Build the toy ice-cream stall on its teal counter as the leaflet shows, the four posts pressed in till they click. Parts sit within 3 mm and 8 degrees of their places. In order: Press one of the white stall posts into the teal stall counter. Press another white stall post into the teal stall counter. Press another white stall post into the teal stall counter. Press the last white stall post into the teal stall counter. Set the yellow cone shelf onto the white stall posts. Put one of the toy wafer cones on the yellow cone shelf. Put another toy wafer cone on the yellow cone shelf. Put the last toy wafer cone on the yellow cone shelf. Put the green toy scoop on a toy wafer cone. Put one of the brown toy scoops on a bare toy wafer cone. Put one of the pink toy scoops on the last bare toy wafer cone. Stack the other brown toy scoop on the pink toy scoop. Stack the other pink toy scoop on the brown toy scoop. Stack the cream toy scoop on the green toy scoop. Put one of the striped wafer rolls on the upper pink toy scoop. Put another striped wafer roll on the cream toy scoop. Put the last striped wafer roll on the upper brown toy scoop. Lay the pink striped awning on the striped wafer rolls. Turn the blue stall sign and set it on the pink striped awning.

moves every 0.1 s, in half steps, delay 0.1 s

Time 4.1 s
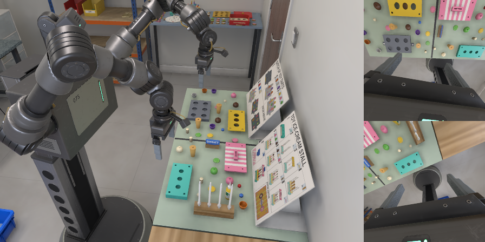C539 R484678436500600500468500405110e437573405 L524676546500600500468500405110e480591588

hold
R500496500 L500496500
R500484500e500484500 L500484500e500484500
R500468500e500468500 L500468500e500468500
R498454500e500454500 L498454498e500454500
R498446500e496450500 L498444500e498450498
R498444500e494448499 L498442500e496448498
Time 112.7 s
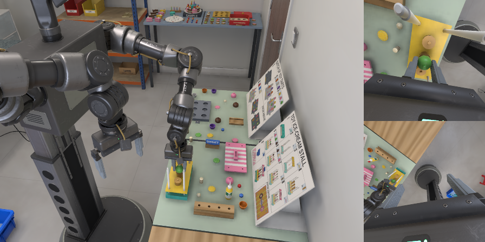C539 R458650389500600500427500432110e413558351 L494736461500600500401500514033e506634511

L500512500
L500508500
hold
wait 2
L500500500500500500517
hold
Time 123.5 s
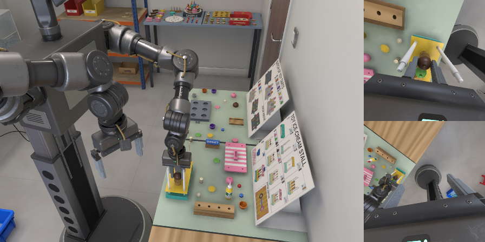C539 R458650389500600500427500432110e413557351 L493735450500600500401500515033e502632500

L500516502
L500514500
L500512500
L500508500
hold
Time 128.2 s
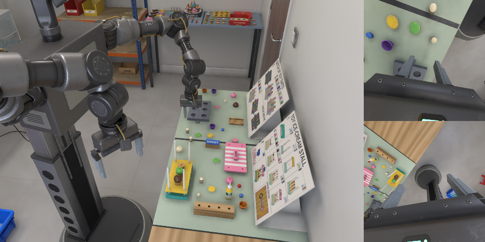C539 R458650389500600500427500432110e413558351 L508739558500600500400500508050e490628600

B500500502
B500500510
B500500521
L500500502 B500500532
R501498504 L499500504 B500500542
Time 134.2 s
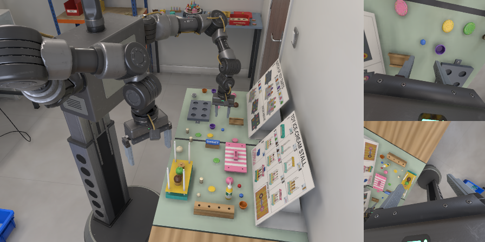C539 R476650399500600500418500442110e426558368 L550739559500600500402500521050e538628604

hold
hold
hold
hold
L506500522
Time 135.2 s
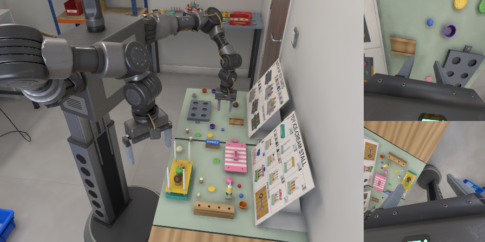C539 R476650400500600500418500442110e427558368 L556739576500600500402500520050e533627612

L538502613500498500500
L538502613500496500500
L541502615
L538502613
L539502615502498498500
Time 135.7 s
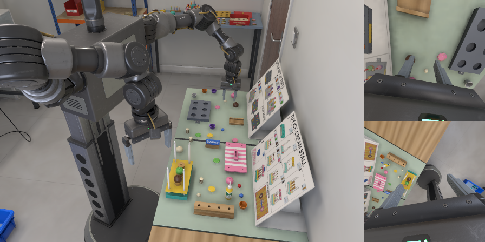C539 R476650400500600500418500442110e427558368 L566740603499600500402499518050e526626620

L538502613502496498500
L538504609
L534508597500498500500
L526516573
L517522544
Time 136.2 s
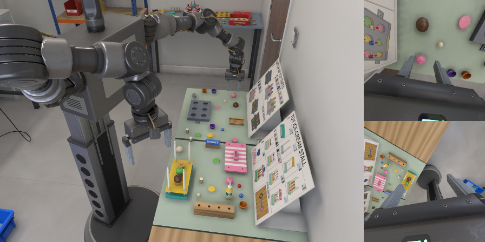C539 R476650400500600500418500442110e427558368 L575741630500600499401500516050e526631618

L506518522
hold
hold
hold
hold
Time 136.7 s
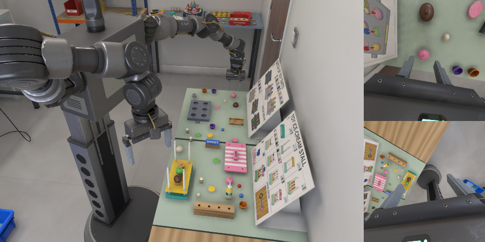C539 R476650400500600500418500442110e427558368 L576744634500600500401500516050e529635614

hold
L502500498
hold
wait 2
L502512500500498500500
L502528498
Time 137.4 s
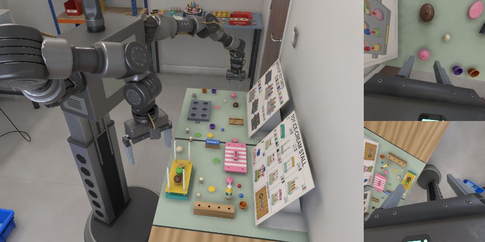C539 R476650400500600500418500442110e427558368 L576744633500600500401500516050e529635614

L502544498
L502548498
L500542500
L500532500
L500518500
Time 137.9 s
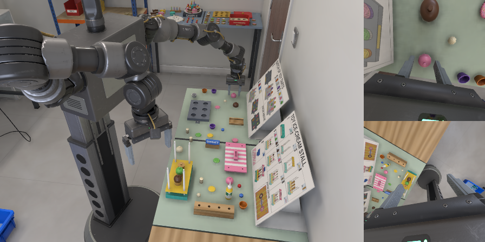C539 R476650400500600500418500442110e427558368 L577753633500600500401500515050e530645608

hold
L500500500
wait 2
L500500500500500500460
L500500500500500500460
L498500500500500500460
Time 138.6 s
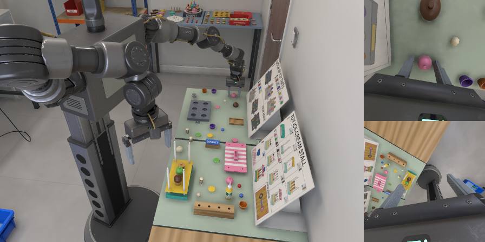C539 R476650400500600500418500442110e427558368 L577756633500600500401500515050e530648607

L498500500500500500460
L500498500500500500466
hold
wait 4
L498488500
L498468496
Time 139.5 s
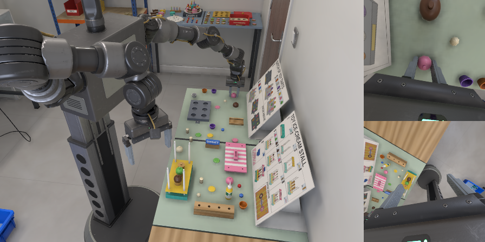C539 R476650400500600500418500442110e427558368 L577755633500600500401500515033e530648607

L492452484
L481450462
L469456437500500500500e477430551
L456462413e473438547
L450466399e473452539
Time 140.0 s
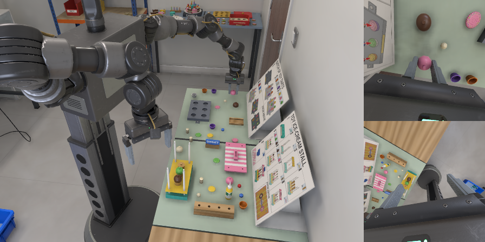C539 R476650400500600500418500442110e427558368 L573746627500600500401500515033e527634617

L448468393e477468529
L448470393e484478518
L446470393e492484510
L446470393
L448470393
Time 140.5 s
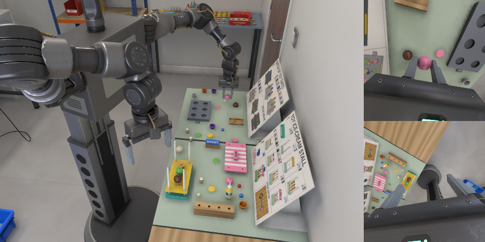C539 R476650400500600500418500442110e427558368 L561738601501600500401500515033e522626623

L448470391
L448470393
L450470393
L448470393e543498453
L448470393
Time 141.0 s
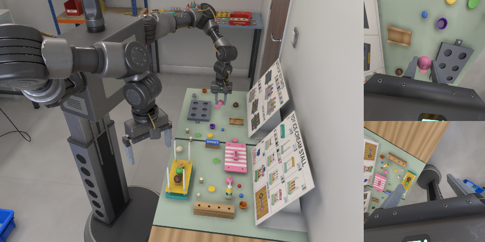C539 R476650400500600500418500442110e427558368 L548731576500600500401500515033e526625620

L448470395
L448470393
L448468391
L448470393e562498395
L448470393e559494381
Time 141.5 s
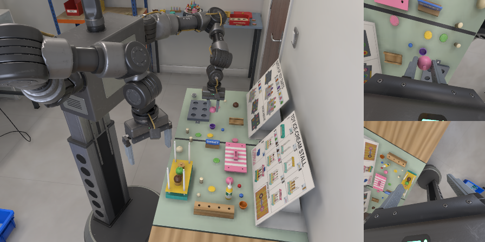C539 R476650400500600500418500442110e427558368 L535723550500600500401500515033e539626603

L448470393e555490371
L448468393e547480355
L448470395e539466345
L448468395
L448470395e511464344
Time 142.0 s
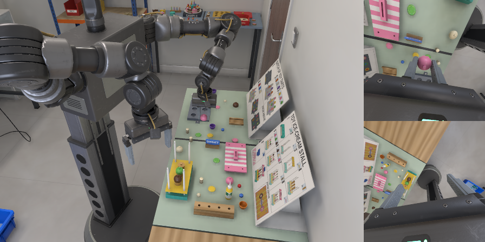C539 R476650400500600500418500442110e427558368 L522715523500600500401500515033e551622570

L446468393e499456342
L448470395e485456348
L448468393
L448474393
L448478391
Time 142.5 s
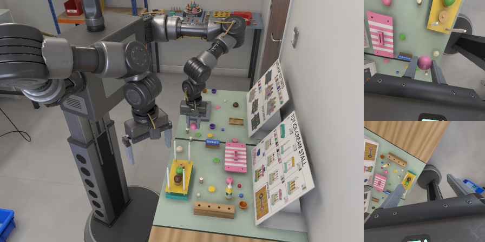C539 R476650399500600500418500442110e427557368 L509708498500600500401500515033e550612533

L450490397
L454500407
L465524433
L479550458e477540454
L492580482
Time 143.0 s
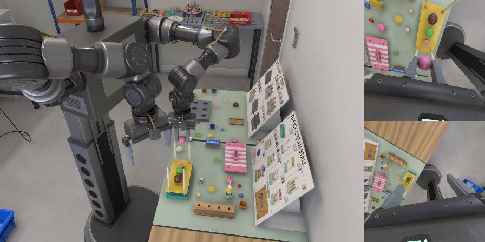C539 R476650399500600500418500442110e427557368 L498706476500600501401500515033e540613508

L500600496
L500600502
L500582502
L500550500e494550506
L500522500
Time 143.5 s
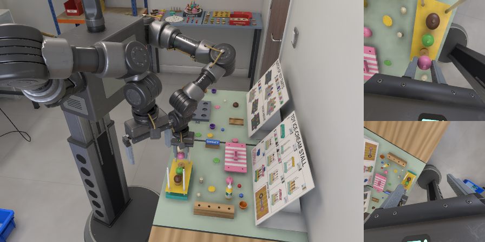C539 R477650400500600500418500442110e427558368 L496728472500600500401500515033e538630505

hold
hold
hold
hold
L500508500
L500516500
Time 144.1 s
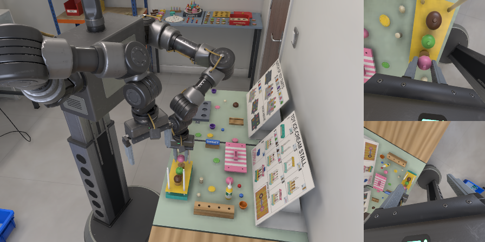C539 R476650400500600500418500442110e427558368 L496731472500600500401500515033e537633506

L500524500
L500526500
L500522500
L500518500
L500512500
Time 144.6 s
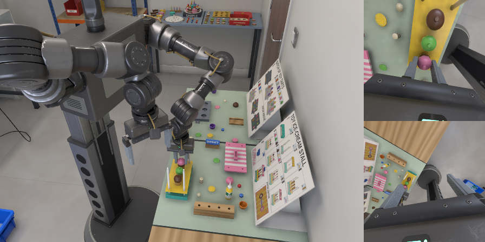C539 R476650400500600500418500442110e427558368 L496736472500600500401500515033e537638507

L500512502
L500508500
hold
hold
hold
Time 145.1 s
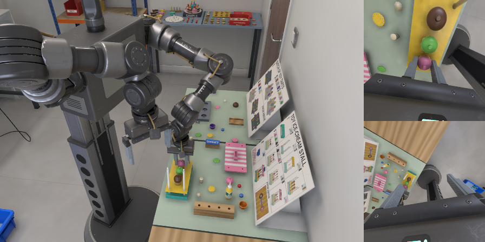C539 R476650400500600500418500442110e427558368 L496739472500600500401500515033e536640507

hold
hold
L498500502
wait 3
L500500500500498500517
hold
